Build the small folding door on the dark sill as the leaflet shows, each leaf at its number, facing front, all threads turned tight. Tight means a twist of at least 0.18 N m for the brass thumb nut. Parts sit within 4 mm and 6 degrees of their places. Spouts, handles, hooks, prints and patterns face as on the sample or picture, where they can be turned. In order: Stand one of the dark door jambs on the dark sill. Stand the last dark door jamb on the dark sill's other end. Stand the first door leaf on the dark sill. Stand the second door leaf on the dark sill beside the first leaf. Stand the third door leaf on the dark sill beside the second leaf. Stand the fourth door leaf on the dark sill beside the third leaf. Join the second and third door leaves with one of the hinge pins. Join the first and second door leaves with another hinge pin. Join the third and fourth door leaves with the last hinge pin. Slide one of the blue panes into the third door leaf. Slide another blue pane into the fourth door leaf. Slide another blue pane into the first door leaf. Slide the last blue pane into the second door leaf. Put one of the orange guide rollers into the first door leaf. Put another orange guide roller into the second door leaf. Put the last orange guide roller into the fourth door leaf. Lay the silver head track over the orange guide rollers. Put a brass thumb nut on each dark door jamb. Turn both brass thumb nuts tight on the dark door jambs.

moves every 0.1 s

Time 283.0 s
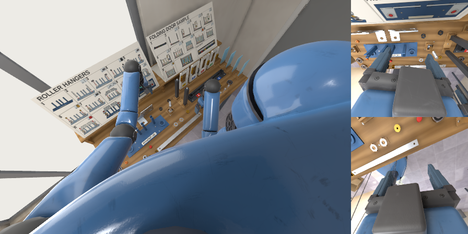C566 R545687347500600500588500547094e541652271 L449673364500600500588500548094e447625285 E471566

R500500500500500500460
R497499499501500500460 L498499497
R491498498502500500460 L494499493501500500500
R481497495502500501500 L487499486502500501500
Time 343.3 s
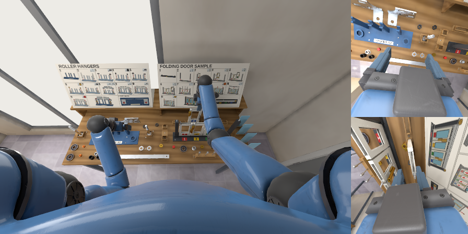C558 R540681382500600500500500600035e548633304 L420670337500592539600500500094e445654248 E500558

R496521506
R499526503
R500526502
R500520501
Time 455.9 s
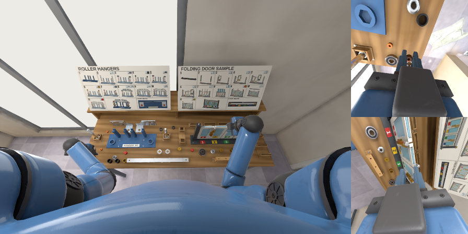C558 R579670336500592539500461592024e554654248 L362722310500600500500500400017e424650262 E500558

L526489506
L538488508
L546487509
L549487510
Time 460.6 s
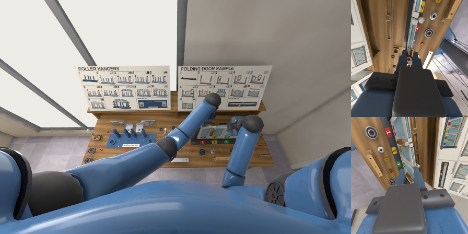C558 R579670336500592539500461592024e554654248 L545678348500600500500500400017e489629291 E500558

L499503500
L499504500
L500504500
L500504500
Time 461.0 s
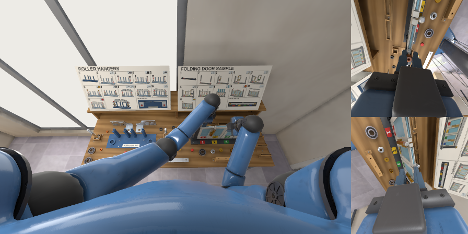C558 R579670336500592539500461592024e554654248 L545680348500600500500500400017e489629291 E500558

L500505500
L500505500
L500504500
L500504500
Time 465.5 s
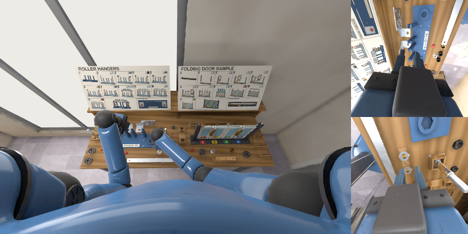C558 R473719324501600505500495600028e530648267 L427665336500594535480534408026e444654251 E500558

R463516495496500501500 L474504498503501501500
R472512496497500501500 L485508499502501501500
R483507498 L494511499502501501500
R491504499 L498509499
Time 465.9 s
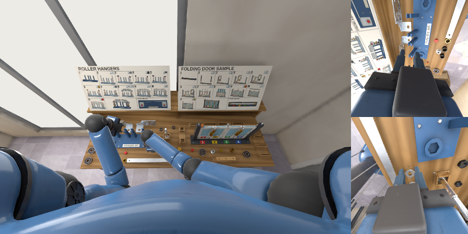C558 R460725322500600500500500600028e519643273 L419669336500592538478537410026e445654249 E500558

hold
R500500499499500500500 L501500500
hold
R500499501
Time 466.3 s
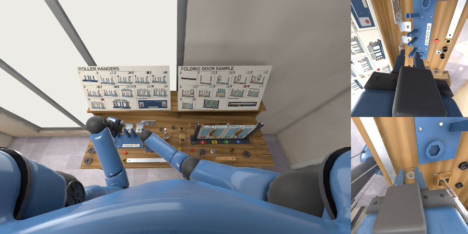C558 R459726322500600500500500600028e517642274 L419670336500592539477538410026e445654248 E500558

B500501500
B500505500
B500512500
B501519500
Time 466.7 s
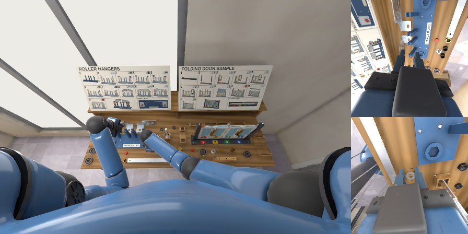C558 R458725322500600500500500600028e516642274 L418669336499592539477537410026e443654248 E500558

B501526500
B501532500
B501537500
B501540500
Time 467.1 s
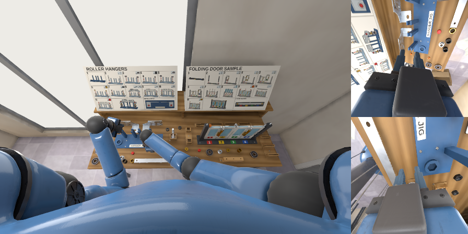C558 R459726322500600500500500600028e518642274 L419670336500592539478538410026e445654248 E500558

B501544499
B501548499
B502551500
B502553500
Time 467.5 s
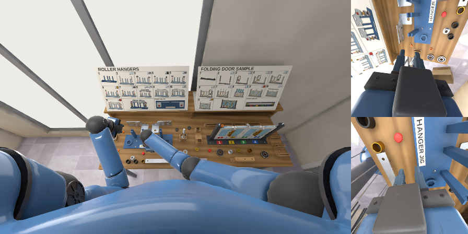C558 R459725322500600500500500600028e517642275 L419669336499592539477538410026e444654248 E500558

B502555500
B501555500
B501555500
B501553499
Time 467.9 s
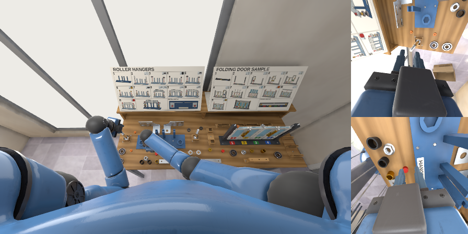C558 R459726322500600500500500600028e515642274 L419670336500592539478537410026e442654248 E500558

B502551499
B502548500
B501545500
B501542500
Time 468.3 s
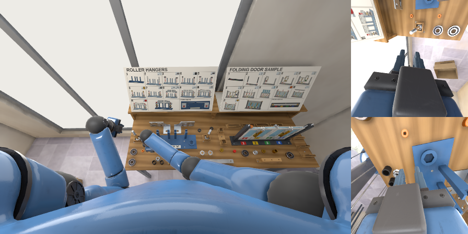C558 R459726322500600500500500600028e518642274 L419670336500592539478538410026e445654248 E500558

B501537500
B501532500
B501526500
L502499500 B501520500
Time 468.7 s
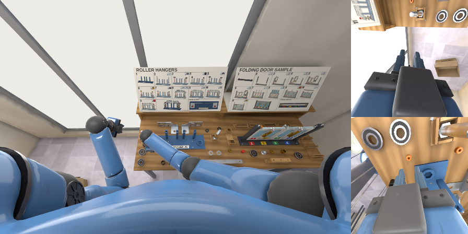C558 R460726322501600500500500600028e519642274 L419670336500592539478538410026e446654248 E500558

B500514500
B500508500
hold
hold
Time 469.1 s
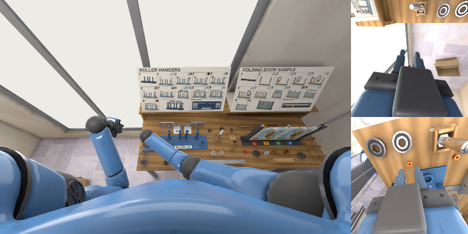C558 R459726322500600500500500600028e518642274 L419670336500592539478538410026e445654248 E500558

hold
hold
hold
hold
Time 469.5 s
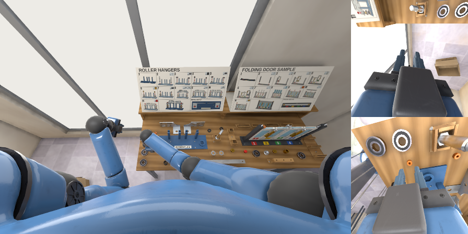C558 R459725322500600500500500600028e517642274 L419670336500592539478538410026e444654248 E500558

hold
hold
hold
hold
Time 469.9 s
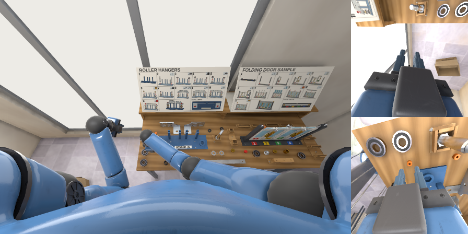C558 R459726322500600500500500600028e518642274 L419670336500592539478538410026e445654248 E500558

hold
hold
R501500499
hold
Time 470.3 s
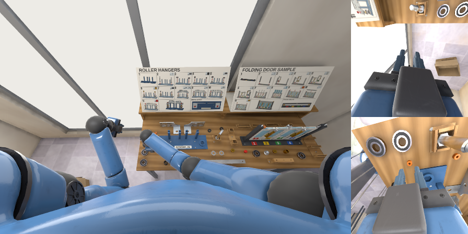C558 R459726322500600500500500600028e518642274 L419670336500592539478538410026e445654248 E500558

hold
hold
R499503500
R497508500
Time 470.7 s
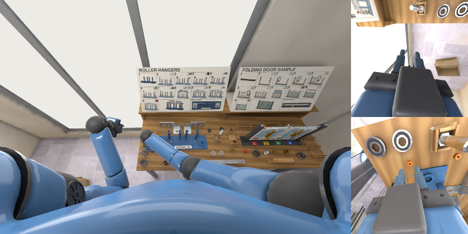C558 R459727322500600500500500600028e518642274 L419670336500592539478538410026e444654248 E500558

R496515500
R496521500
R497523500
R498522500
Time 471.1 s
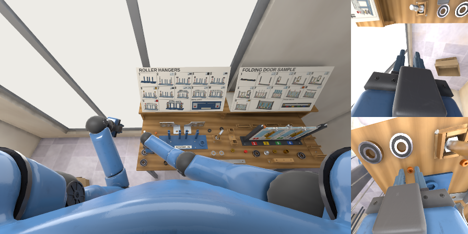C558 R458736322500600499500501600028e512637278 L419670336500592539478538410026e445654248 E500558

R499517500
R500511500
hold
hold
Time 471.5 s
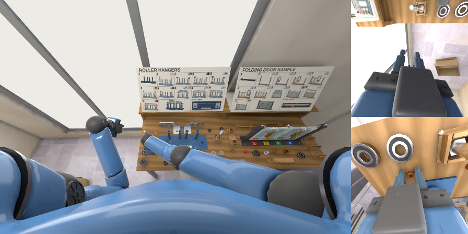C558 R458740322500600500500500600028e506631283 L419670336500592539478538410026e445654248 E500558

hold
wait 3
R500500500500499500472 L500500500500500500503
hold
hold
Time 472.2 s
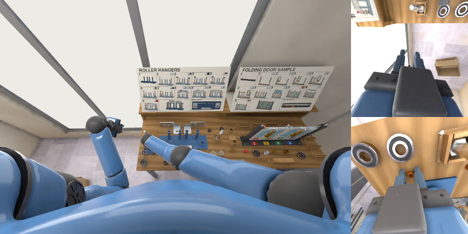C558 R458740322500600500499500600020e506631283 L419670336500592539478538410026e445654248 E500558

hold
hold
hold
R500497500 L500496500
R500492500 L500491500501500501500
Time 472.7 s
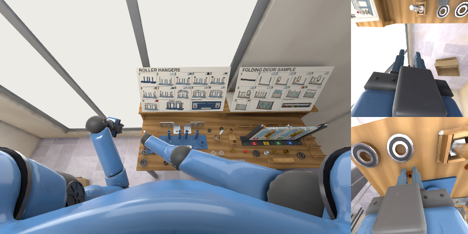C558 R457739322500600500499500600017e507632283 L419669336500592539478537410029e445654248 E500558

R501484499 L500482501503500501500
R503474499 L500471500503500501500
R509470500501500500500 L502468501502500502500
R517473502502500500500 L506473504502500502500
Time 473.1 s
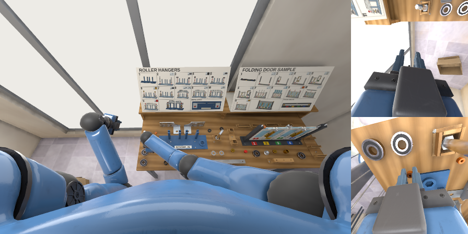C558 R459730322500600500499500600017e517641275 L419659336498591542477540412029e443654252 E500558

R528477504503500500500 L510483507501500501500
R539479506504500500500 L514497509499500500500
R545479506504500500500 L518512510496500499500
R548478506504500500500 L523525512493500498500
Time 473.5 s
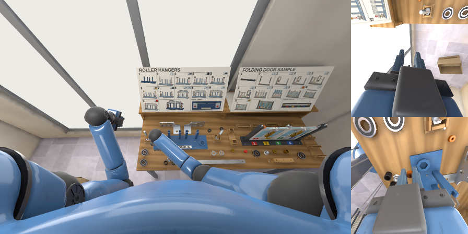C558 R474719324499600506499494600017e532649266 L425657340497591540477539411029e443654256 E500558

R549478506505500499500 L526534514491500498500
R549478507505500499500 L528539515490500499500
R548478507504500499500 L529541515489500499500
R548478507504500500500 L529541515490500499500
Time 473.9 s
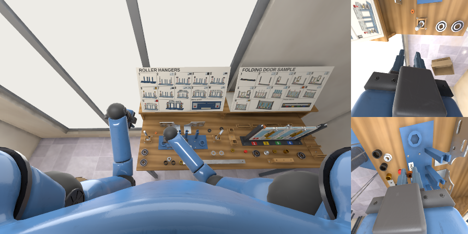C558 R495709327499599512499488599017e545653256 L437673346499597526477525406029e444653260 E500558

R549478507505500500500 L528541515491499499500
R549478506505501499500 L529541515493500499500
R548478506505501499500 L529540516494500499500
R548478507505500499500 L529539516495500499500
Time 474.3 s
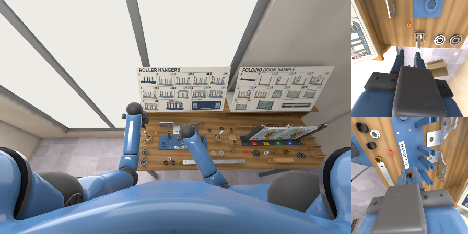C558 R516700329499598520499480598017e552654247 L450692353500599514478513403029e446652267 E500558

R549478507505500499500 L527540516496500500500
R549478507505500499500 L524543514496500500500
R548477507504500499500 L518547511496500499500
R548477507504500500500 L511549506496500499500
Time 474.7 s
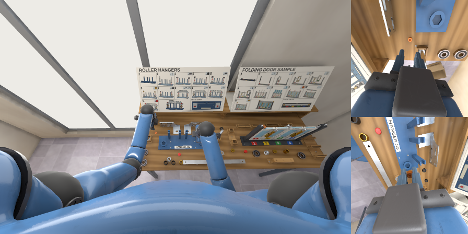C558 R537689332499596526499474596017e554654241 L460711359500600506478506403029e449649276 E500558

R548478507505500500500 L505548502496500500500
R548478507505500499500 L501545500496500500500
R548477506505501499500 L500539500
R548477506504501499500 L499532500499500499500
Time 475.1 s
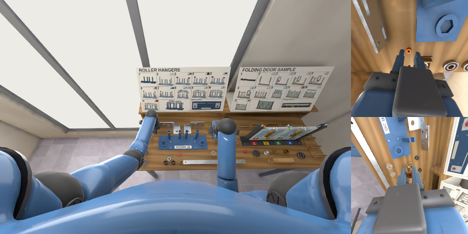C558 R559679334499594533499467594017e553654241 L462731359500600500478500402029e451645285 E500558

R545479507504500499500 L499525500
R540481506504500500500 L500518500
R531486504503500500500 L500510500
R520490503 L500503500
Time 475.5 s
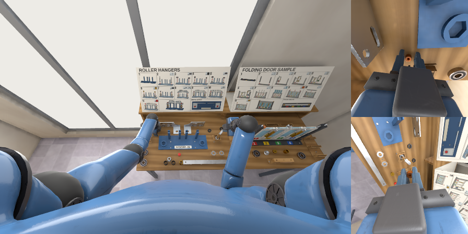C558 R576671336499592538499462592017e554654247 L462740359500600500478500402029e452643290 E500558

R511495501501500499500
R504498500
hold
hold
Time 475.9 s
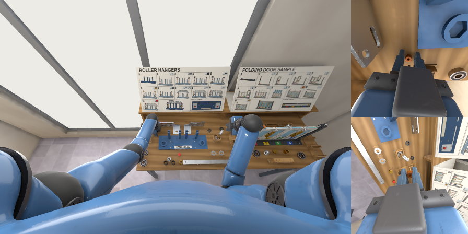C558 R579670337500592539499461592017e554654248 L462740360500600500478500402029e452643290 E500558

L500500500
hold
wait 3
L500500500500500500471
hold
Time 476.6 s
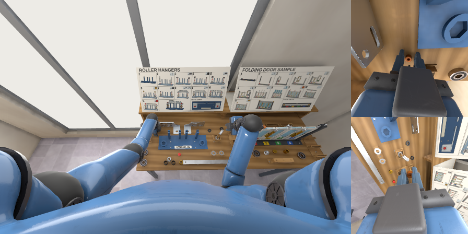C558 R579670337500592539499461592017e554654248 L462740360500600500478500402029e452642290 E500558

hold
hold
hold
hold
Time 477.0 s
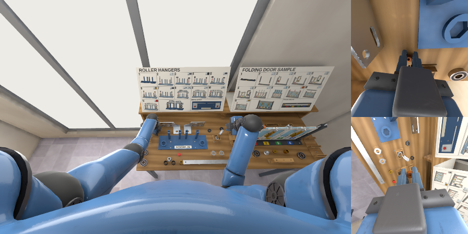C558 R578670337500592539499461592017e554654248 L462740360500600500478500402017e452642290 E500558

L500496500
L500491500
L500482499
L502471500
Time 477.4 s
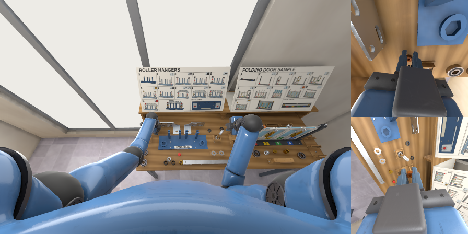C558 R579670337500592539499461592017e554654248 L462734359500600500478500402017e451644287 E500558

L508466503500499501500
L516465507500497501500
L524464511500497500500
L530463515500496500500
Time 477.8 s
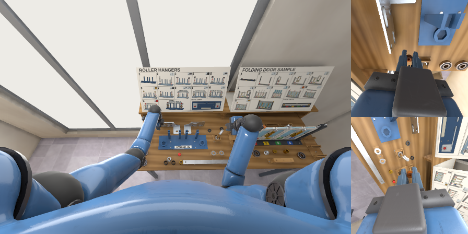C558 R579670337500592539499461592017e554654248 L470718363500600501482501402017e453645286 E500558

L534463516499496500500
L535463517499496500500
L535463516500495500500
L534462516500495499500
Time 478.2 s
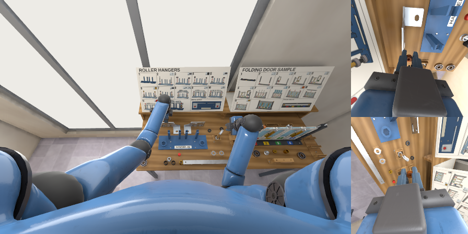C558 R578670337500592539499461592017e554654248 L485702370499600500489500401017e460640293 E500558

L534462516500496499500
L534463516500496500500
L534463516500496500500
L534462516500496500500
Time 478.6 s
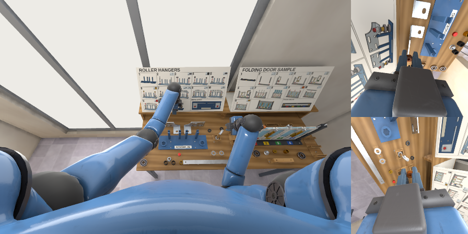C558 R579670337500592539499461592017e554654248 L501685377500600500495500400017e469631302 E500558

L532465515500496500500
L529469514500496500500
L522476510500497499500
L514483506
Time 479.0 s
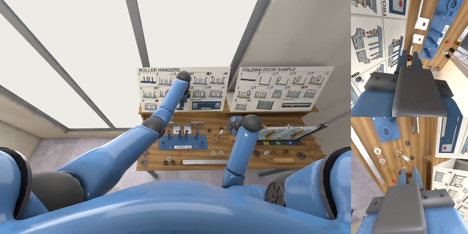C558 R578670337500592539499461592017e554654248 L512673382500600500500500400017e476620310 E500558

L507491503500499500500
hold
hold
hold
hold
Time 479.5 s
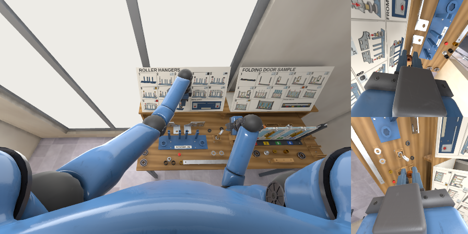C558 R579670337500592539499461592017e554654248 L513672383500600500501500400017e478617311 E500558

B500499500
B499496500
B498493500
B498489500
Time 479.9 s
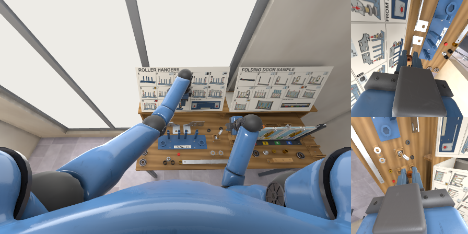C558 R579670337500592539499461592017e554654248 L513672383500600500501500400017e478618311 E500558

B497486500
B496482500
B496479500
B495476500
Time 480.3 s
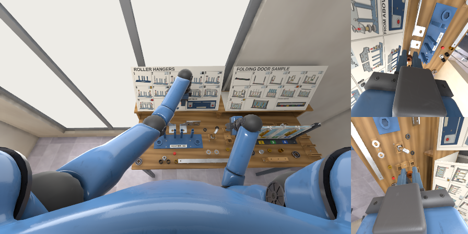C558 R579670337500592539499461592017e553654248 L513672383500600500501500400017e477618312 E500558

B494473500
B493470500
B493467500
B493464500
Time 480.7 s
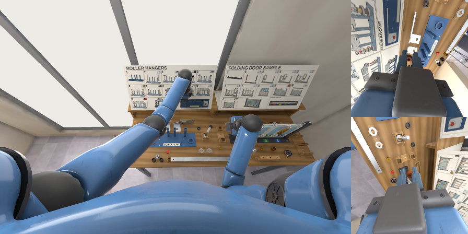C558 R579670337500592539499461592017e553654248 L513672383500600500501500400017e476618312 E500558

B492462500
B491460500
B491457499
B491455499
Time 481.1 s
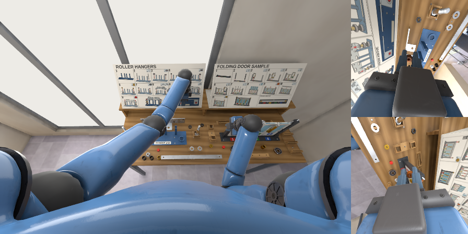C558 R579670337500592539499461592017e552654248 L513672383500600500501500400017e476618312 E500558

B490453500
B489451500
B489450500
B489449500
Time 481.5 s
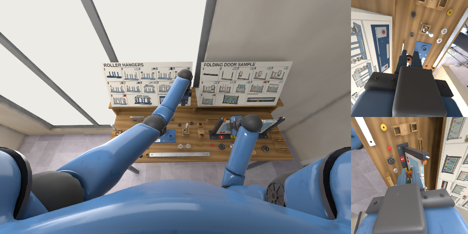C558 R578670337500592539499461592017e551654249 L513672383500600500501500400017e475618312 E500558

B489448500
B489447500
B489447500
B489447500
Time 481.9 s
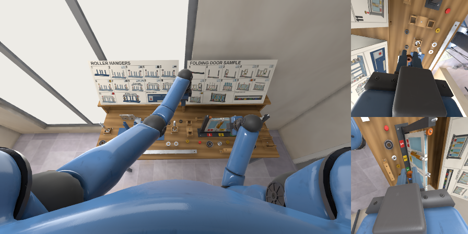C558 R579670337500592539499461592017e551654248 L513672383500600500501500400017e475618312 E500558

B489447500
B488447500
B488447500
B489448499
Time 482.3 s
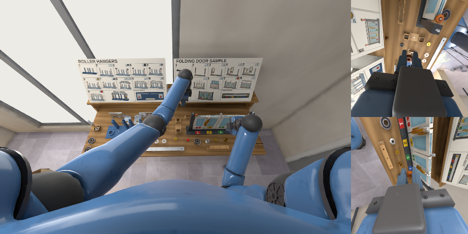C558 R578670337500592539499461592017e551654249 L513672383500600500501500400017e475618312 E500558

B489449499
B489450500
B490452500
B491453500
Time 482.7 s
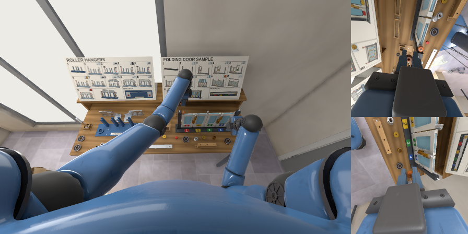C558 R578670337500592539499461592017e551654249 L513672383500600500501500400017e475618312 E500558

B491455500
B491457500
B491460500
B492462500
